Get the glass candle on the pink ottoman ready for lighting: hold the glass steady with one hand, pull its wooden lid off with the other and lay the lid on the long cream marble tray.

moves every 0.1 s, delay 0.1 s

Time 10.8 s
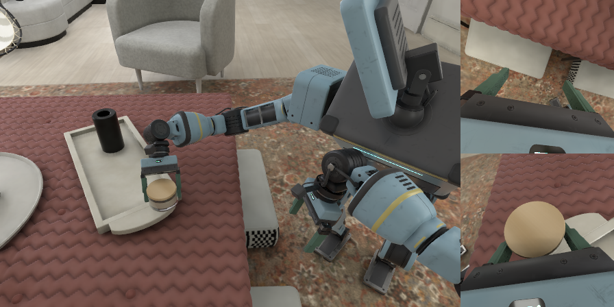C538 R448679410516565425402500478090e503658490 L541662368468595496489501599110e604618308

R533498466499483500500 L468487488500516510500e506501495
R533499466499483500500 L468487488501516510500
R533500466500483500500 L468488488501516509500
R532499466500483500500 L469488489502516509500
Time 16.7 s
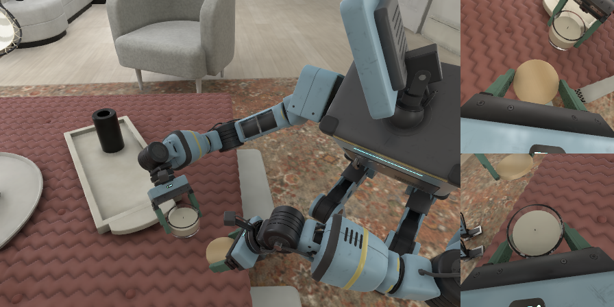C538 R464678388541564436416500446090e497660474 L493669358443577528544500590089e598633318

R467499537500518500500 L493515494499495500500
R467499537500518500500 L493514495499495500500
R467499537500518500500 L493514494500495500500
R467499538500518500500 L492515494500495500500
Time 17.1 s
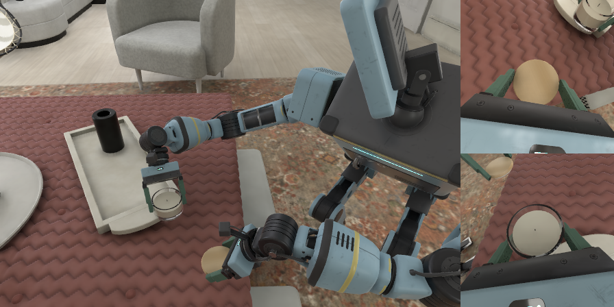C538 R450678405523564427405500470090e500657486 L490675356441577523537500593089e596636320

R467499538500518500500 L492515494500495501500
R466499538499518500500 L493514494500495501500
R467499538499518500500 L493515493500495500500
R467499538500518500500 L493515495500495500500
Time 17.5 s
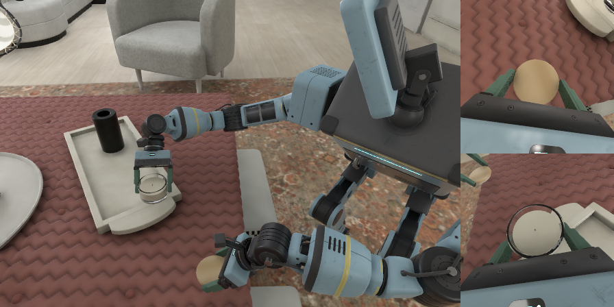C538 R436678421502564423400500497090e503655494 L486682353439577519530500595089e595639323

R466498539500518500500 L493514495500495500500
R466498539500518500500 L495514495
R467499539500518500500 L497515497500498500500
R467499540500518500500 L497514497500498500500e498503505
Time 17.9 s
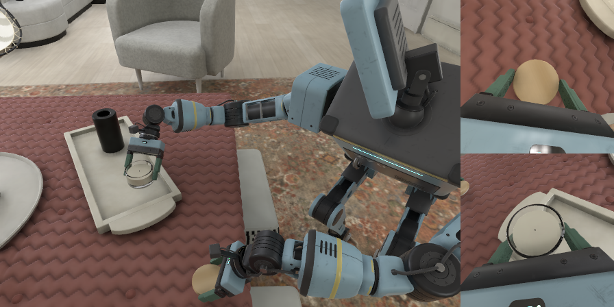C538 R421678438482564425403500524090e505653498 L483688351438577516524500597089e593641327

R468500539500517500500 L497513497500498500500e497502505
R472507533500515500500 L499511499
R479515525500512501500 L500510500
R488523514 L500510500
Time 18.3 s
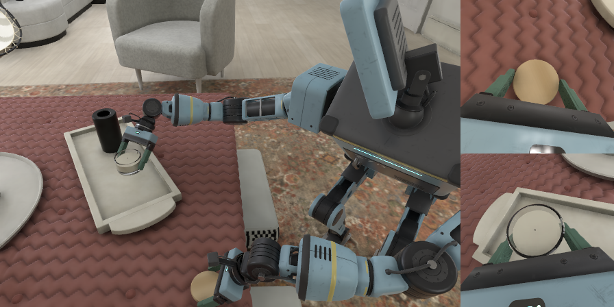C538 R408679454464564432412501547090e504651499 L482694350438577514522500598089e593643329

R496525504500502500500 L500509500
R499522500 L500507500
R500518500 L500505500
R500513500 L500505500
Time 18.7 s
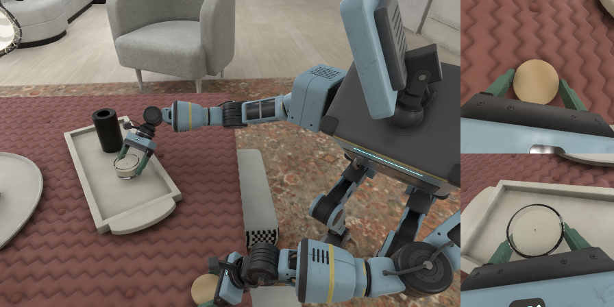C538 R405690458460564435415500552090e504654496 L482698350438577514522500598089e592645331

R500509500 L501506500
R500505499
hold
hold
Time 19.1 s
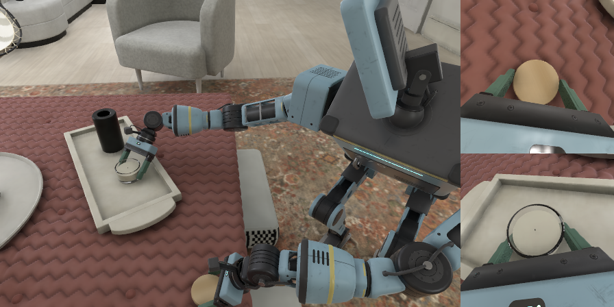C538 R405694458460564434415500552090e504655494 L482698350437576515522499598089e593645331

L500500500500500500500
hold
hold
hold
R500502500500500500520 L500500500500500500521
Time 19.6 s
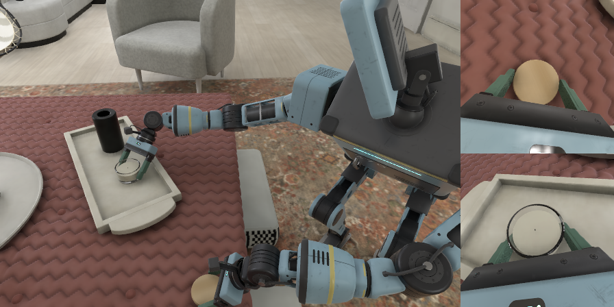C538 R405694458460564434415500552090e504655494 L482698350437576515522499598089e593645331

hold
hold
hold
R500499500
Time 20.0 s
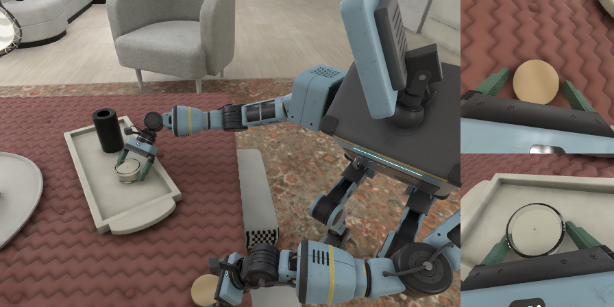C538 R405694458460564434415500552110e504655494 L482698350437576515522499598110e593645331

R503495504 L503497499499500499500
R507490510 L507491498
R511482517 L512480497
R514476521 L515470496
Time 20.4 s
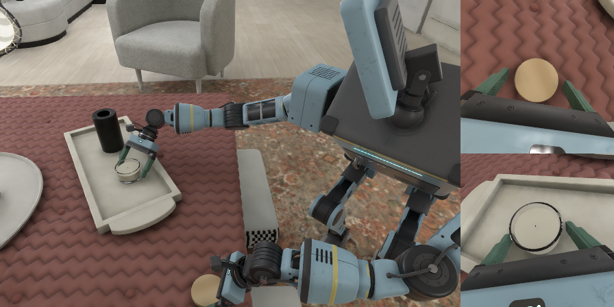C538 R407691461460564435415500552110e505655497 L484695350438577514522500598110e594645329

R518469519500499500500 L521463494500499500500
R522466513501498500500 L527462493500498500500e521484468
R525472492502496499500 L536469488500496500500e528486465
R528482469502495498500 L543479484500494500500e535492465
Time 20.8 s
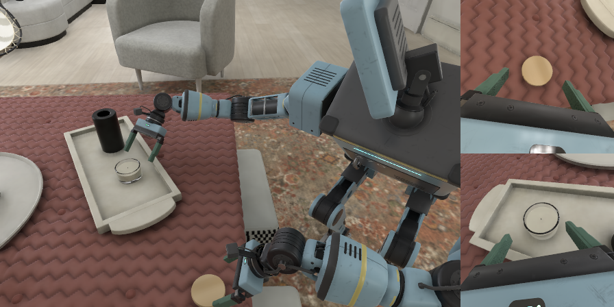C538 R415678468461565435414499551110e512653506 L494680347437577512519500598110e601639316

R530488455502494498500 L547487480500493500500
R530489453502493499500 L548489479500492500500
R530489453502493499500 L547491480501492499500
R530490453503493498500 L543492482501492499500
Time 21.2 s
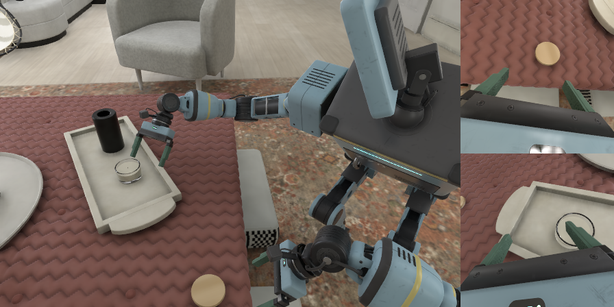C538 R427672449468568434410499543110e515654509 L515674338436577505508500600110e617637302

R530491453503493498500 L532494486500494500500e528496485
R530493454502493499500 L522497491500496500500
R530496454502493499500 L511499495
R530497454503493498500 L504500498
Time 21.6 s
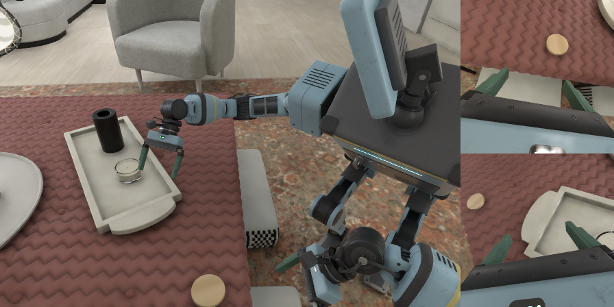C538 R440669429476571434406499534110e513652508 L527672333436577500500500600110e630637296

R529500454503494498500
R529502454502494499500
R528504457502494499500
R526506460502494499500
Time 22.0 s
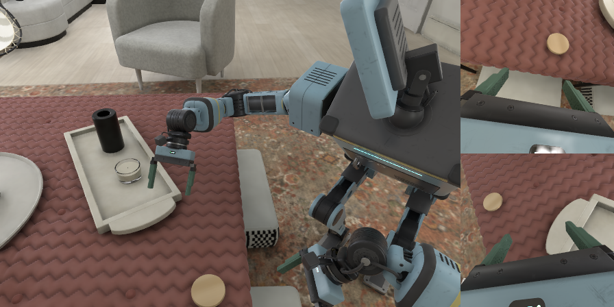C538 R453669409483575436403500525110e506645505 L528672333436577500500500600110e631637295

R524508463502494500500
R523509464502495500500e486507476
R522510463502495500500e489525467
R524513458502494499500
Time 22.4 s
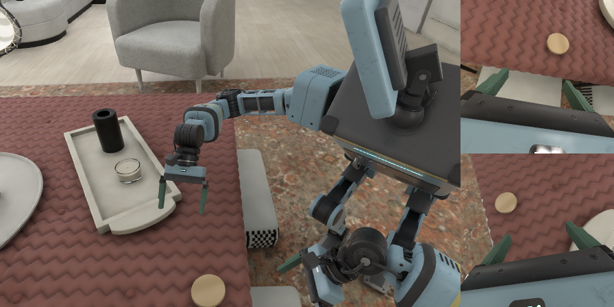C538 R463672392489577437402500517110e499641498 L528672333436577500500500600110e631637295

R526515456503494500500
R528516455503494500500
R528515456503494500500
R525514459502494500500
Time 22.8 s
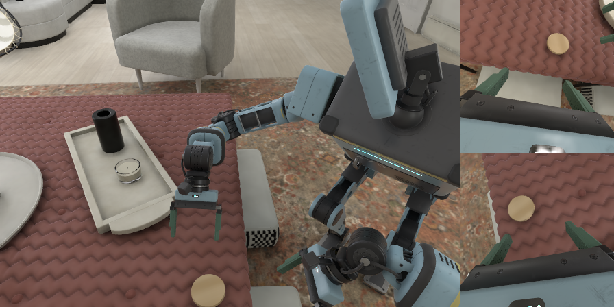C538 R475679373495580440400500508110e496654480 L528672333436577500500500600110e631637295

R522513463502495500500
R517510472502496500500
R511507482501497500500
R505503492
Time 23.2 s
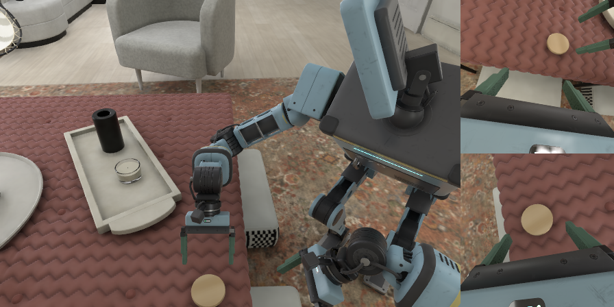C538 R483684359499582443400500501110e496662463 L528672333436577500500500600110e631637295

hold
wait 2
R500500500
R500501500
R499506496
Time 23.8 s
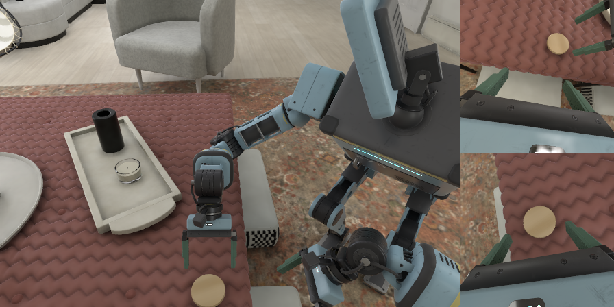C538 R484684357500582442400500500110e496663461 L528672333436577500500500600110e631637295

R498511492
R498514489
R498516488
R498516488
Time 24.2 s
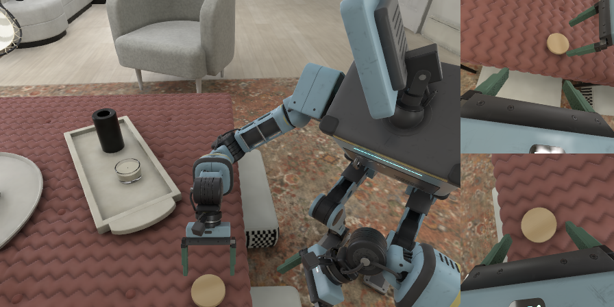C538 R483689354500582443400500500110e497664459 L528672333436577500500500600110e631637295

R499514490
R500511491
R500511492
R499510493
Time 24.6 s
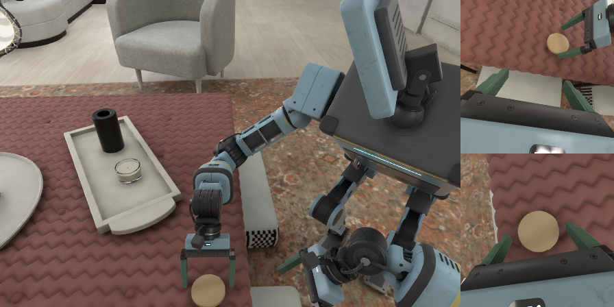C538 R483695349500582443400500500110e499667455 L528672333436577500500500600110e631637295

R500509494
hold
hold
hold
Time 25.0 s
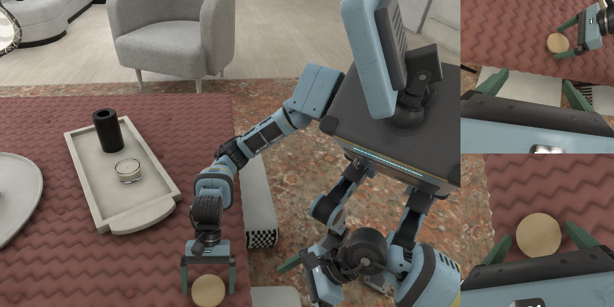C538 R483698348500582443400500500110e500668453 L528672333436577500500500600110e631637295

R501502500
R501503499
R501502499
hold
hold
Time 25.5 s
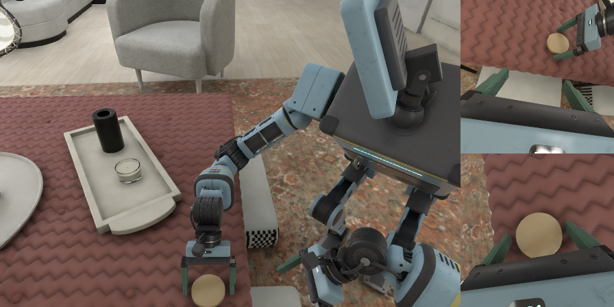C538 R484699347500582443400500500110e500668453 L528672333436577500500500600110e631637295

R500500500500500500460
R500500500500500500460
R500500500500500500460
R500500500500500500460
R500500500500500500490
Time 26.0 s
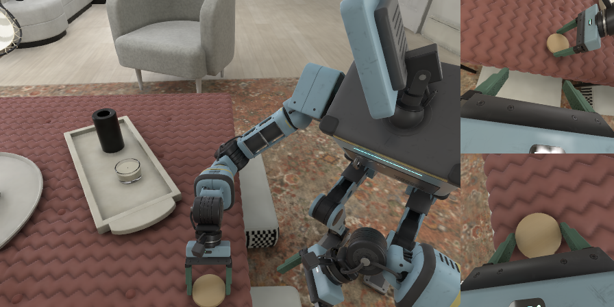C538 R484699347500582443400500500089e500668453 L528672333436577500500500600110e631637295

R500500500500500500490
R500496500500500500490
R500488501
R499478502
R497469503500501500500
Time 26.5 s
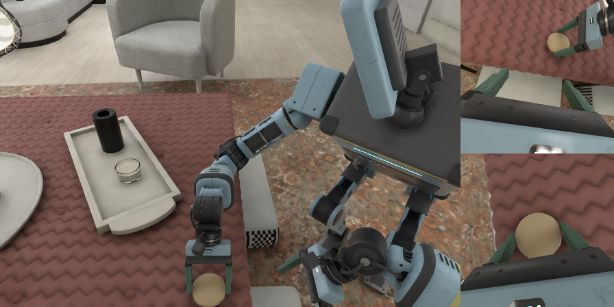C538 R484697347500582443400500500088e500668453 L528672333436577500500500600110e631637295

R491467509500502500500
R480471519500504500500
R471481528500505500500
R465491533500506500500
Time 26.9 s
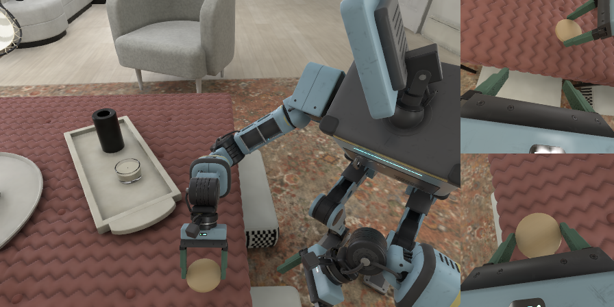C538 R479684352498582443400500504088e496663455 L528672333436577500500500600110e631637295

R462498536500507500500
R462500537500508500500
R461500538500508500500
R461500537500507500500
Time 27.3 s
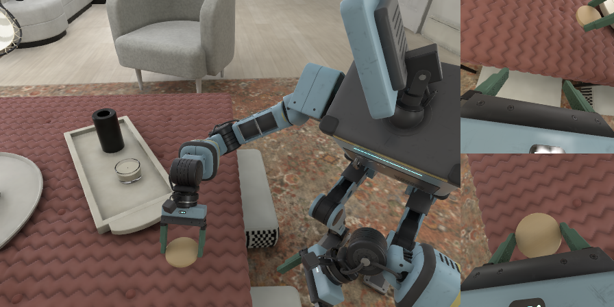C538 R463682367492582443401500514088e494658467 L528672333436577500500500600110e631637295

R461501537501507500500
R461500537500508500500
R461500537500508500500
R461500537500507500500e500486518
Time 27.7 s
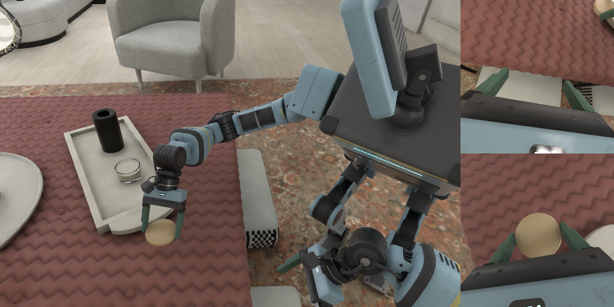C538 R447682383486582444403500525088e494653478 L528672333436577500500500600110e631637295

R461500538500507500500 L500500500
R461499538500508501500
R461500537501508501500
R461500538501508500500
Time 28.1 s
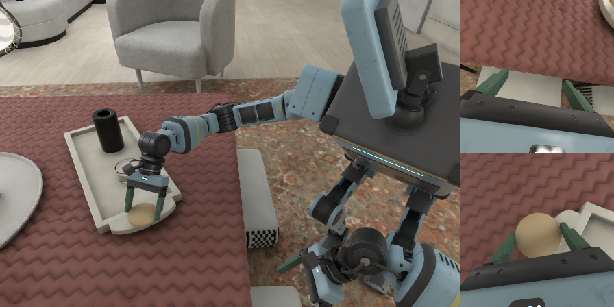C538 R430681400480582446406500535088e494648484 L528672333436577500500500600110e631637295

R461499538500508500500
R461499538500507501500
R462502536500507501500
R465506533500507500500
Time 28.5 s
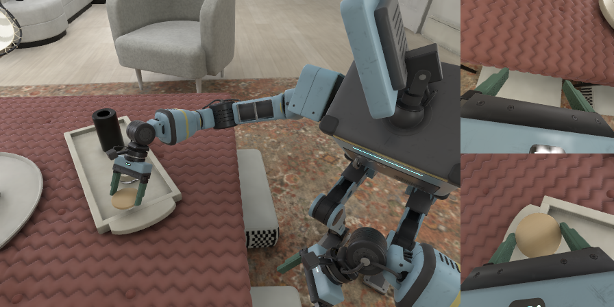C538 R413682416474582449411500545088e493645484 L528672333436577500500500600110e631637295

R474514525501506500500
R487523512
R496525503
R499521500
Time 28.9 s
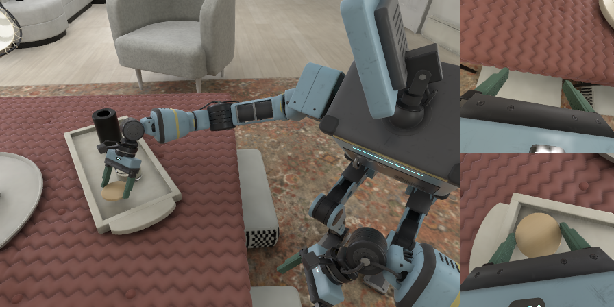C538 R403687427471582451414500552088e491645479 L528672333436577500500500600110e631637295

R500516500
R500513500
R500509500
hold
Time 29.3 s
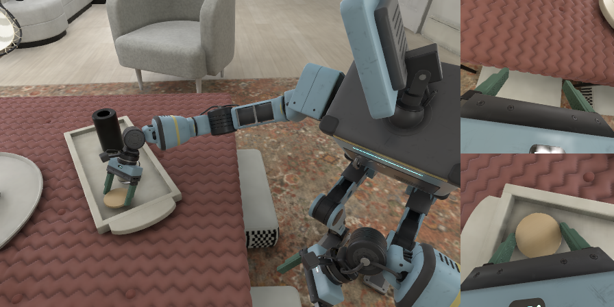C538 R402695427470582451415500552088e492648478 L528672333436577500500500600110e631637295

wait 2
R500502500
R500504500
R500500500
hold
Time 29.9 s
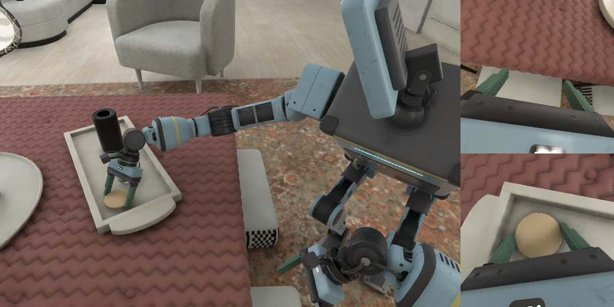C538 R402696427470582451415500552088e492649477 L528672333436577500500500600110e631637295

hold
hold
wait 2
R500500500500500500512
hold
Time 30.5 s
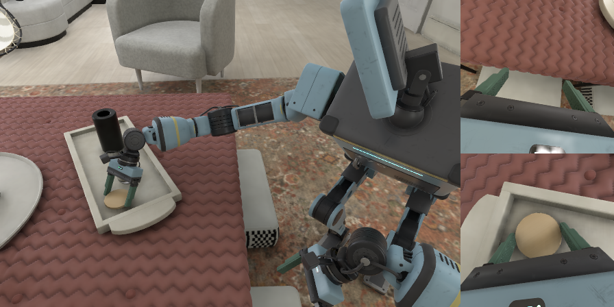C538 R402696427470582451414500552088e492648477 L528672333436577500500500600110e631637295

hold
hold
hold
R501494501
R503487504
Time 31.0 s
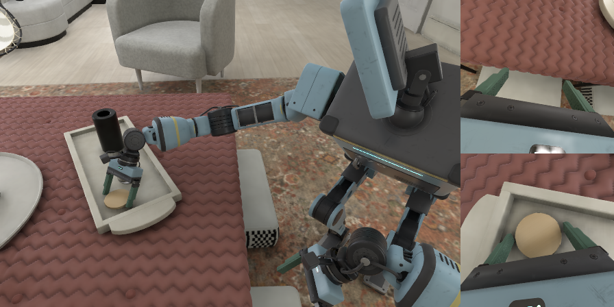C538 R402696427470582451414500552100e492648477 L528672333436577500500500600110e631637295

R505478508
R507471511
R510466515
R512463518
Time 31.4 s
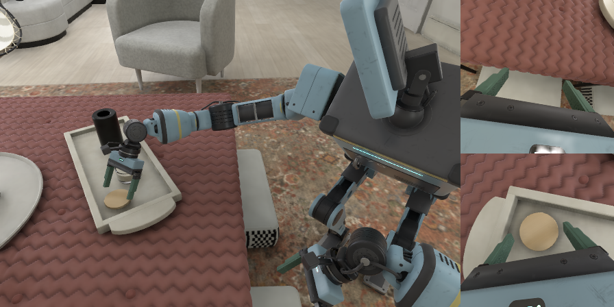C538 R404687430470582451415500552100e493645484 L528672333436577500500500600110e631637295

R512462519
R511465518
R509473513
R506482508
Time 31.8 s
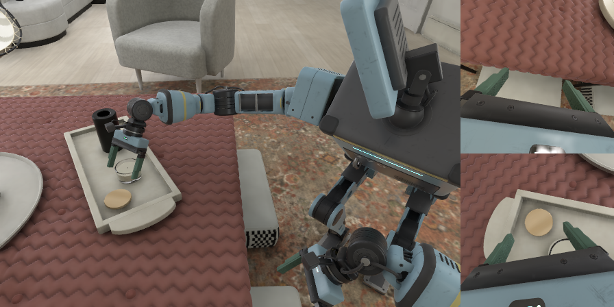C538 R409671438470582451415499552100e496636495 L528672333436577500500500600110e631637295

R503491504
R501497502
hold
hold
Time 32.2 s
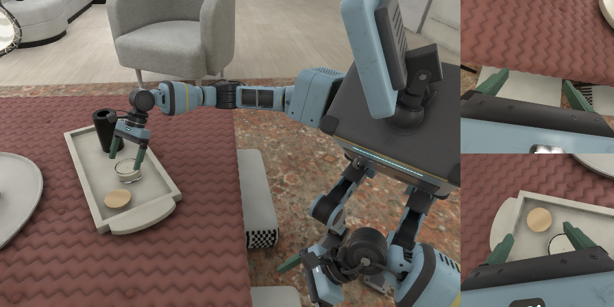C538 R411666440470582451415500552100e496633498 L528672333436577500500500600110e631637295

hold
hold
hold
hold
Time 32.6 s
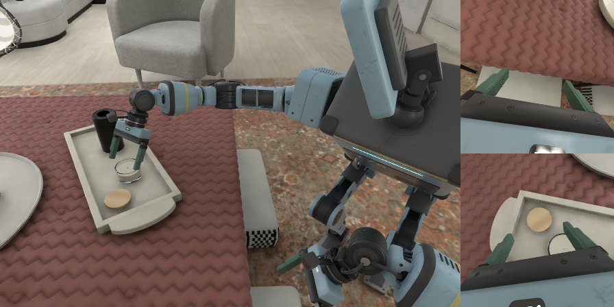C538 R411666440470582451415500552100e496633498 L528672333436577500500500600110e631637295

hold
hold
hold
hold
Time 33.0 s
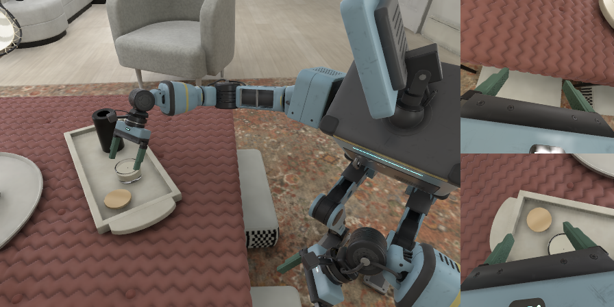C538 R411666440470582451415500552100e496633498 L528672333436577500500500600110e631637295

done
